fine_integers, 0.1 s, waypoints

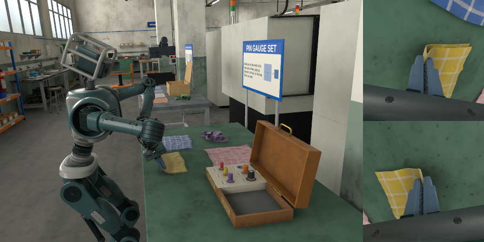R 353 -116 35, 38 1 -93, -93 -2 -38, 3. L 352 124 36, 38 1 -92, 92 0 38, 3. Base. Camera 276 -1463 634, 13 96 -26, 99 -15 -5
35291,-11563,3454,-20262,19846,-3844,277,35174,12395,3600,20055,20130,4138,282,0,0,0

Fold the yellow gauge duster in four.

33600,-11634,2369,-19974,19539,-4381,467,33408,12339,2609,19770,19835,4637,597,-8,66,0
